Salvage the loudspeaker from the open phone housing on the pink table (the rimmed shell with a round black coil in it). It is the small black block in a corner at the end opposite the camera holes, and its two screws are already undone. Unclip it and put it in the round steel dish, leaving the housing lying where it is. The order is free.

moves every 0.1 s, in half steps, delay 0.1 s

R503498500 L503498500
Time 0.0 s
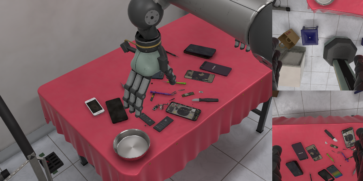C540 R594642485501600500426501433126t500425645i523574647m500574647r477574647e668566482 L497623391500600500575500566126t500576645i523426647m500426647r477426647e547552335

Li500498499r500498499
Li500490495r500490495
Li500486493r500486493
Li500480489r500480489
L504498498i500485491r500485491
Li500487491r500487491
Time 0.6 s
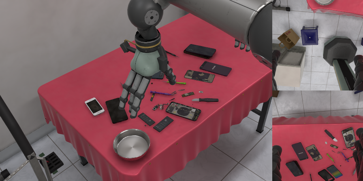C540 R594642485501600500426501433126t500425645i523574647m500574647r477574647e668566481 L497623391500600500575500566126t500576645i523408638m500426647r477408638e547552335

Li500492493r500492493
hold
hold
L506502505500502500500t500496500m500504500
L510508512501504501500t500493500m500508500
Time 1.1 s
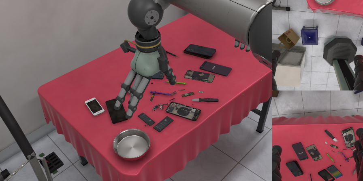C540 R594642485501600500426501433126t500425645i523574647m500574647r477574647e668566481 L497623391500600500575500566126t500575645i523398629m500426647r477398629e547552335

L518522525501510501500t500490500m500510500e499502504
L526538540504516501500t500489500m500510500e493506507
L534550555506522500500t500491500m500510500e484516512
L537558563507524501500t500492500m500510500e477524517
L531546552504520501500t500494500m500511500e481520515
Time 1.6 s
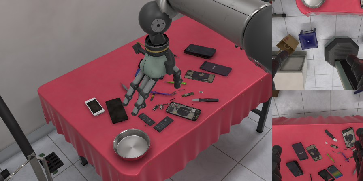C540 R594642485501600500426501433126t500425645i523574647m500574647r477574647e668566481 L503632401500600502584498555102t500561646i523398629m500442647r477398629e546554336

L517520523t500494499m500511500e489510509
L506500503503502500500t500494499m500511500e497504503
Lt500493499m500511500
Lt500492500m500511500
Lt500491500m500512500
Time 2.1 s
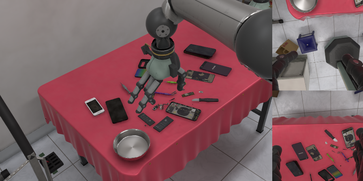C540 R594642485501600500426501433126t500425645i523574647m500574647r477574647e668566481 L506637406500600504587498549077t500553645i523398629m500458647r477398629e543556337

R503500500 Lt500491500m500512500
Lt500491500m500512500
L503498500t500491500m500512500
L503496497500498500500t500491500m500512500
L500496494500496500500t500490500m500512500
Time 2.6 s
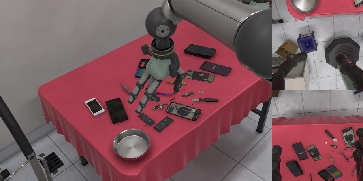C540 R594642485501600500426501433126t500425645i523574647m500574647r477574647e668566481 L505637406500600504587497549047t500541645i523398629m500476647r477398629e543556337

L497494489503490500500t500489500m500512500
L495492482503486500500t500488500m500506500
L493488475503482497500t500488500m500505500
L493488469504476496500t500487500e502496480
L490486464504470496500t500487500e504496471
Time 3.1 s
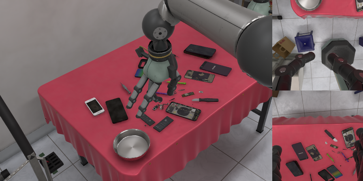C540 R594642485501600500426501433126t500425645i523574647m500574647r477574647e668566481 L504635402501600507580495560019t500525645i523398629m500488647r477398629e543557333

L490486458505466494500t500495499m500503498e501502466
L491486454507462493500t500493497i500503503m500512494r500503503e501506460
L492486449507458490500t500497500i500499500m500499500r500499500e502508456
L491488445508452488500t500496501e502510450
L492492444509450484500e502514448
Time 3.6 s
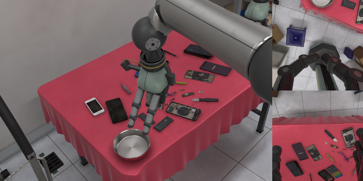C540 R594642485501600500426501433126t500425645i523574647m500574647r477574647e668566481 L500632390505599514553486583003t500515644i523398629m500494645r477398629e544557321

L498494443509448481500t500497499i500501500m500504498r500501500e503518446
L502498442509444478500t500499500i500499499m500499500r500499499e503524443
L505502445509442476500i500497497r500497497e503530440
L510508447510442471500i500497498r500497498e500536441
L515512451508442467500i500497497r500497497e502542442
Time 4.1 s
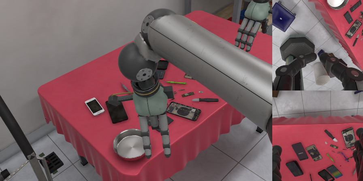C540 R594642484501600500426501433126t500425645i523574647m500574647r477574647e668566481 L500632375514595528501472596005t500513645i523400631m500490646r477400631e545564304

L519518458508442461500i500498498r500498498e500548443
L524522468508442459500i500499499r500499499e499554448
L527524476506444454500e496560451
L535528486505446447500e492568458
L538528497505450445500e491572465
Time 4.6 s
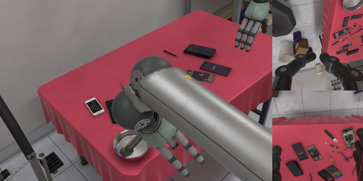C540 R594642484501600500426501433126t500425645i523574647m500574647r477574647e668566482 L506638367529584546441477578005t500513645i523397629m500490646r477397629e545578287

L544530508502454439500e488576475
L545528522499460439500e484578485
L541526538497464441500e480580495
L532520554498468443500e478578504
L523518567498470449500e477578514
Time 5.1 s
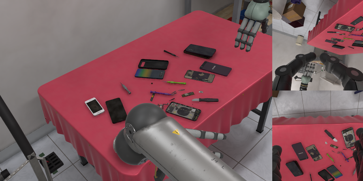C540 R594642484501600500426501433126t500425645i523574647m500574647r477574647e668566482 L516645373549562562414520548005t500513645i523397629m500490646r477397629e542600280

L510514577498470452500e474580522
L501508588499470453500
L498504593502470453500e476582532
L497496595501472452500e479578541
L497492595499472448500e481576545
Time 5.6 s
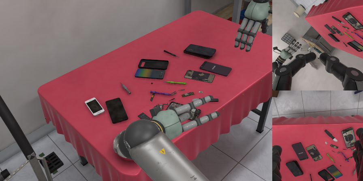C540 R594642485501600500426501433126t500425645i523574647m500574647r477574647e668566481 L517648397554539575423558525005t500513645i523397629m500490646r477397629e536621287

L498494593496474445500e484576550
L500508592487474440500e485570554
L504524590476476437500e483560563
L511544592463480434500e486554574
L521560592453482433500e482544584
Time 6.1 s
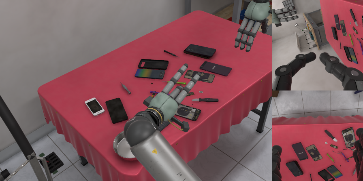C540 R594642484501600500426501433126t500425645i523574647m500574647r477574647e668566481 L517650422552522582462593500005t500513645i523397629m500490646r477397629e531639301

L534568593448484436500e483534587
L542568590444486443500e483524593
L551564587441488449500e486514595
L557558582439488455500e487502597
L560554577439486460500e489494595
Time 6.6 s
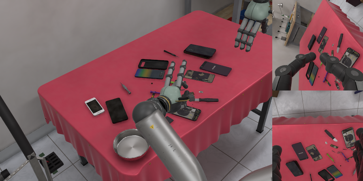C540 R594642485501600500426501433126t500425645i523574647m500574647r477574647e668566481 L528669446557533575516585450005t500513645i523397629m500490646r477397629e527648324

L558548570439486469500e494486595
L555544561441484476500e496480594
L551538554443482483500e500474589
L546534548446480488500e502470586
L540528539449480494500e505466583
